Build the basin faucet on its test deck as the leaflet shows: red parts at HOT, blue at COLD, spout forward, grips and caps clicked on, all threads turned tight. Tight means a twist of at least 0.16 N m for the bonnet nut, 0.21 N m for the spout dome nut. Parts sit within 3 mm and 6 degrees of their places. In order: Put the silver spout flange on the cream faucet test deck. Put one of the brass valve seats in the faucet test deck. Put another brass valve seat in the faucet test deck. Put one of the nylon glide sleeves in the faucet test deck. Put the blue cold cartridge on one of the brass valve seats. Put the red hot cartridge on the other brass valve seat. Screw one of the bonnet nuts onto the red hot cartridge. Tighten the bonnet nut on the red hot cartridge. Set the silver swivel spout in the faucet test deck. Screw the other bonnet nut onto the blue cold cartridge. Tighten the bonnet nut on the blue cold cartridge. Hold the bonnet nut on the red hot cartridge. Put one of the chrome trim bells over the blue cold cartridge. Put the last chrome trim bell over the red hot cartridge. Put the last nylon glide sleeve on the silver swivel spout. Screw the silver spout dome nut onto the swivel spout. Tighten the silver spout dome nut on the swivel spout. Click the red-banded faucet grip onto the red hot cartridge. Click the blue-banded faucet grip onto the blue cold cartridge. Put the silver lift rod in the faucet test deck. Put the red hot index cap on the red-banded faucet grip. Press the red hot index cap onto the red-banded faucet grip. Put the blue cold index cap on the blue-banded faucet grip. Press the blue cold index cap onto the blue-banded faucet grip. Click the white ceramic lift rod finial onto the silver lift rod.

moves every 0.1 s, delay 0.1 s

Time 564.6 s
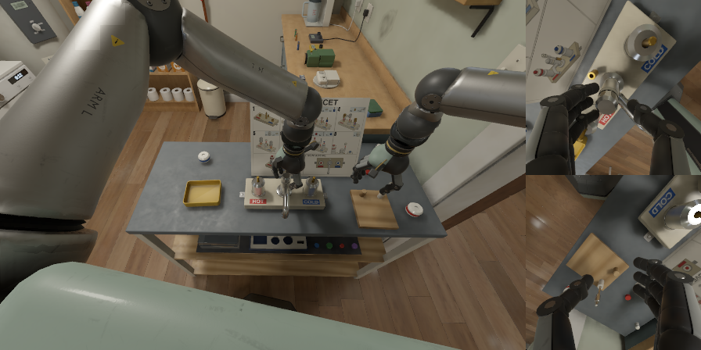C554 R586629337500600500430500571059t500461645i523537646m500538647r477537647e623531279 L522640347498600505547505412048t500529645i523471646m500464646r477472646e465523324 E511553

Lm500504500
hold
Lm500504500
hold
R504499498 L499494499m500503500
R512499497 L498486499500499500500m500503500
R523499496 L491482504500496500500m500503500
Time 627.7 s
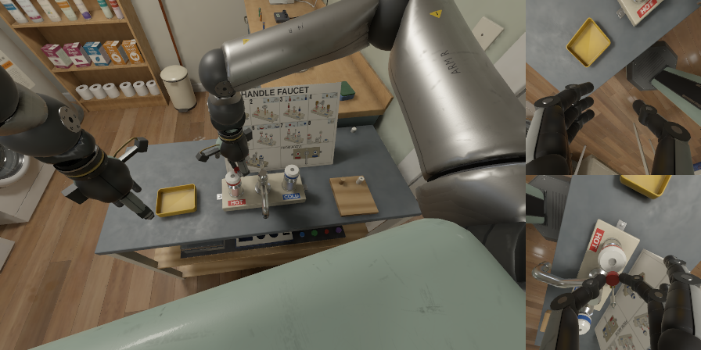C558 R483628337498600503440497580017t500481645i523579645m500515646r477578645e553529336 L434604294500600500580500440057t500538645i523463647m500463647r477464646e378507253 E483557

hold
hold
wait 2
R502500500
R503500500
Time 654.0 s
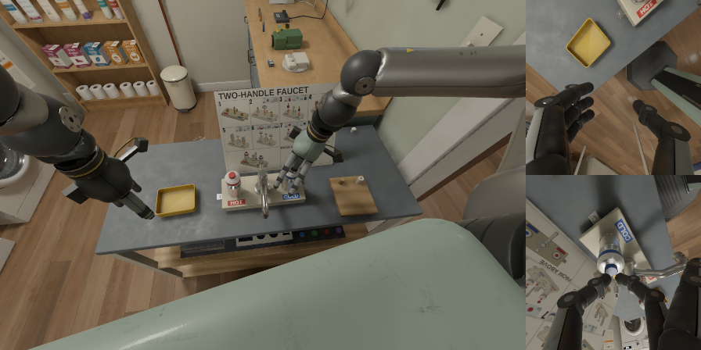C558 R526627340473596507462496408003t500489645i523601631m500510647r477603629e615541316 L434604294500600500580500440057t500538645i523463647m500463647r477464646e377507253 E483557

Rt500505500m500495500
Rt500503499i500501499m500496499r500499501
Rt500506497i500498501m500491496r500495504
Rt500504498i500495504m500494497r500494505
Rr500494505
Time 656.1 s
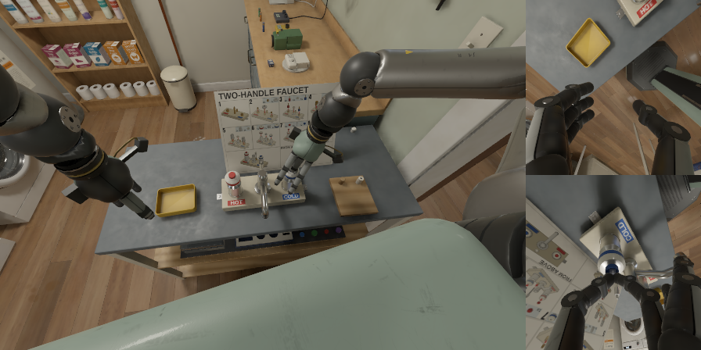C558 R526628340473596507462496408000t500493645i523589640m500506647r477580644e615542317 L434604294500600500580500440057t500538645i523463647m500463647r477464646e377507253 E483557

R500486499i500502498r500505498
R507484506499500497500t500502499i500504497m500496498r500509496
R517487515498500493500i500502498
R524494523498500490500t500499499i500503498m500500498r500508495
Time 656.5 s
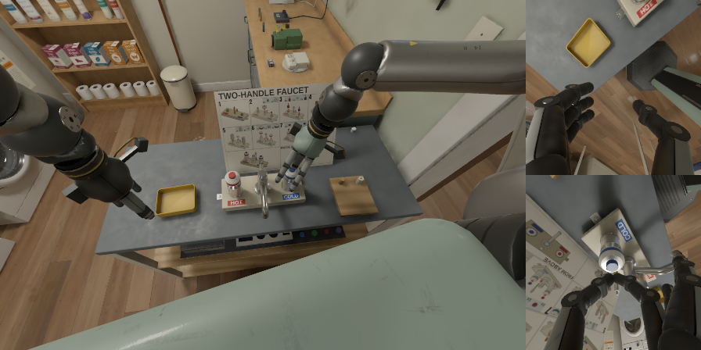C558 R527624341475597506462496408000t500492645i523589640m500506647r477583643e614540317 L434604294500600500580500440057t500538645i523463647m500463647r477464646e377507253 E483557

R528501526497500489500t500490500i500508495m500509500r500511492e488489508
R525506523497501489500t500483500i500511492m500517500r500513491e484485510
R521508519498501489500t500483500i500511492m500517500r500513491e479485512
R514509513498500491500t500488500m500511500e481488511
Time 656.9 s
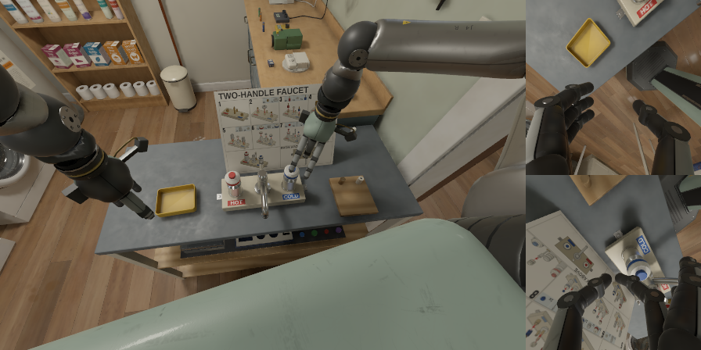C558 R538624351490599501461497408009t500486645i523596635m500513646r477594635e610535319 L434604294500600500580500440057t500538645i523463647m500463647r477464646e377507253 E483557

R508509507499500493500e483494510
R504506502500500496500e489495506
Rt500499500i500502498e494498503
Rt500501500r500502498
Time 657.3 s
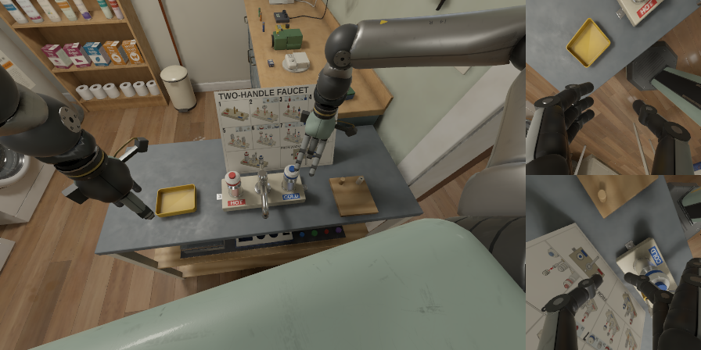C558 R543628355500600499460499408031t500474645i523601631m500524646r477601630e604531323 L434604294500600500580500440057t500538645i523463647m500463647r477464646e378507253 E483557

R500499499t500501500
hold
B499493500
B497482500
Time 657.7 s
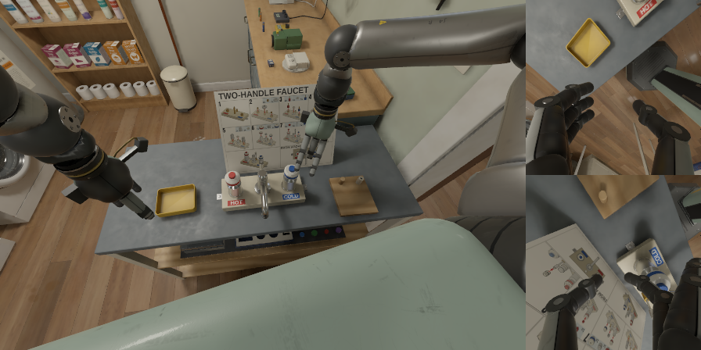C558 R543627355500600499460500408031t500475645i523601631m500524646r477601631e604531323 L434604294500600500580500440057t500538645i523463647m500463647r477464646e377507253 E483557

B496473501
B497474501
B498485500
hold
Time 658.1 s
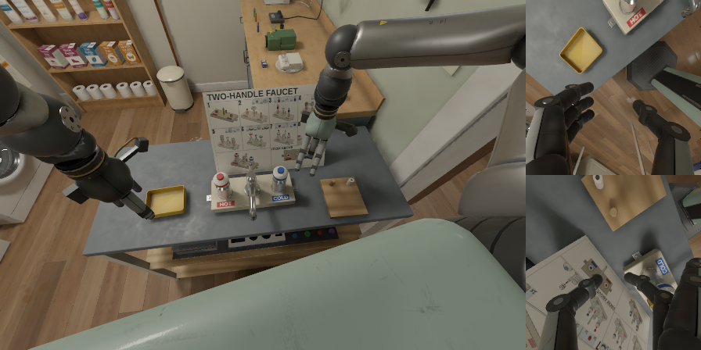C558 R543628355500600499460499408031t500475645i523601631m500524646r477601631e601531322 L433603294500600500580500440057t500538645i523463647m500463647r477464646e375507252 E483557

hold
hold
hold
hold
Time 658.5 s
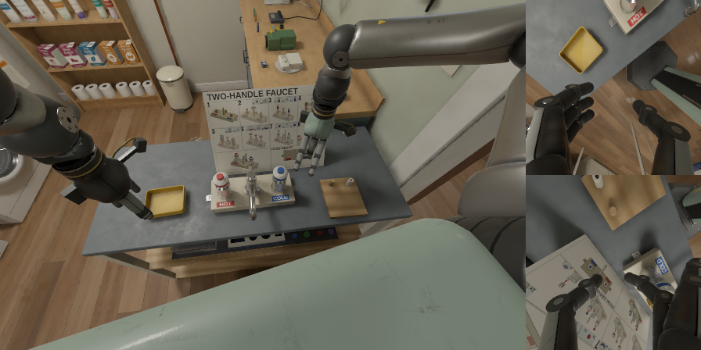C558 R543627356501600500461500408031t500475645i523601631m500524646r477601631e605531323 L434604294501600500580500440057t500538645i523463647m500463647r477464646e379508252 E483557

hold
hold
hold
hold
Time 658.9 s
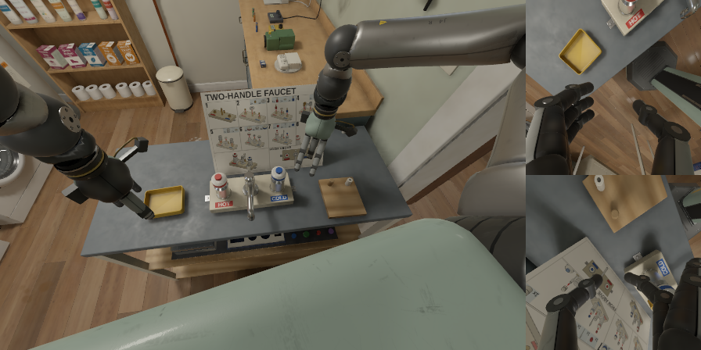C558 R543628355500600499460499408031t500475645i523601631m500524646r477601631e603531323 L433604294500600500580500440057t500538645i523463647m500463647r477464646e377507252 E483557

R506500500500489499500
R516501503499479498500
R527503506499475498500
R535504510499474498500
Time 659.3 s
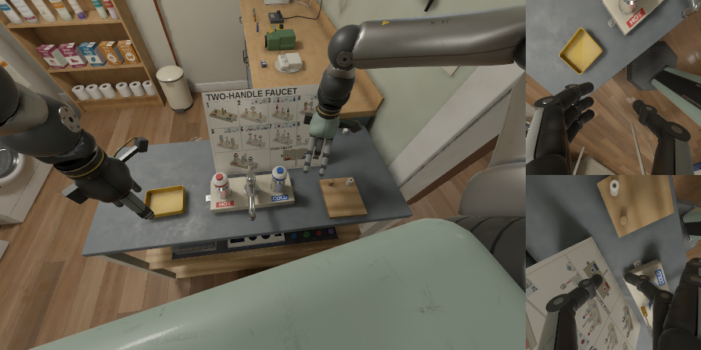C558 R548628357502600499480499402031t500475645i523601631m500524646r477601631e605531322 L434604294500600500580500440057t500538645i523463647m500463647r477464646e378507253 E483557

R540507516500473497500
R543510523500471497500e507501495
R542513529500470497500e502502499
R538514533501470497500e497503503
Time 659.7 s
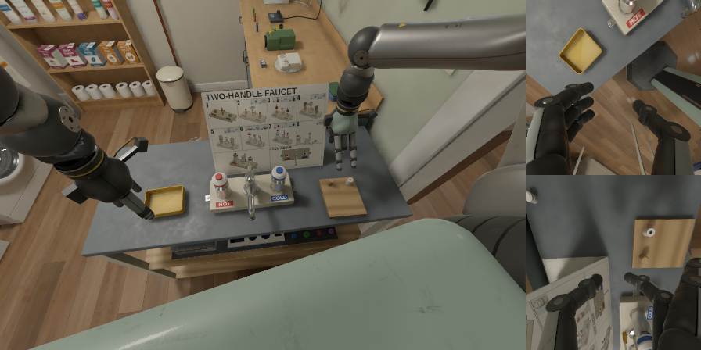C558 R565632365506600499521498402031t500475645i523601631m500524646r477601631e609532319 L434604294500600500580500440057t500538645i523463647m500463647r477464646e377507253 E483557

R533516537501469497500e493508507
R529517540502468497500e490513510
R526517542502468497500e489518511
R523517543503468497500e486522513
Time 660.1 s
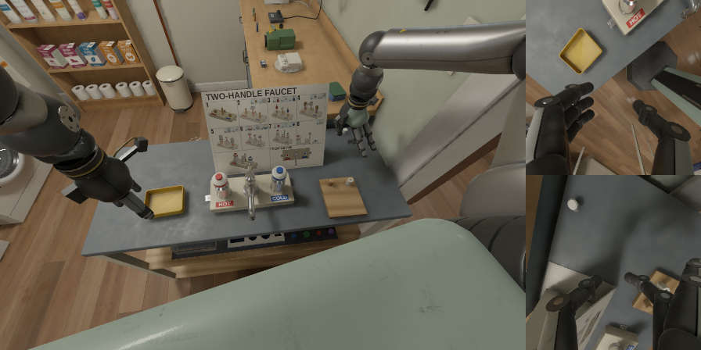C558 R580639382510599504563497422031t500475645i523601631m500524646r477601631e608535321 L434603294500600500580500440057t500538645i523463647m500463647r477464646e377507252 E483557

R520518544503469497500e483524514
R518519543503471498500e479523515
R516518539503472499500e479519515
R512516533504473499500e480518511
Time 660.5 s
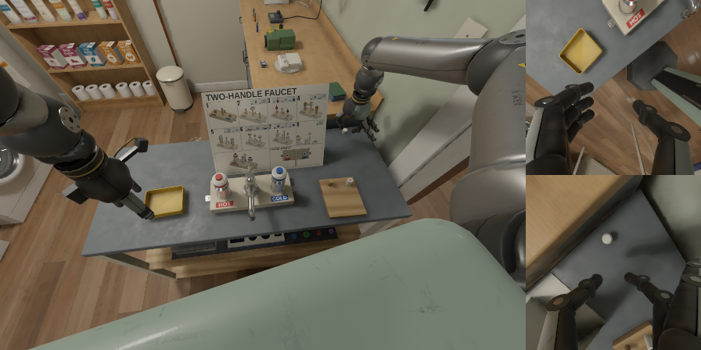C558 R589648401509599511590496457031t500475645i523601631m500524646r477601631e601545326 L434604294500600500580500440057t500538645i523463647m500463647r477464646e377507252 E483557

R509514526504475499500e484519508
R507514519503478499500
R504512511502484499500
R501507506502489500500
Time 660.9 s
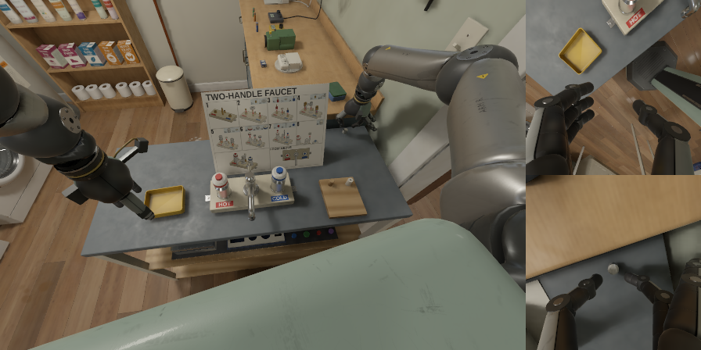C558 R594654412506598517599496490031t500475645i523601631m500524646r477601631e594552330 L434604294500600500580500440057t500538645i523463647m500463647r477464646e377507252 E483557

R499504501
hold
hold
hold
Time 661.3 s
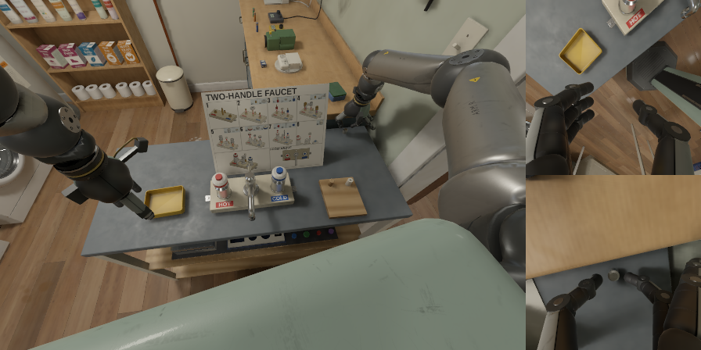C558 R594656413504598519600496497031t500475645i523601631m500524646r477601631e593554330 L434604294500600500580500440057t500538645i523463647m500463647r477464646e377507252 E483557

hold
R500502497
R501506496
R501508496
R500507497500499499500
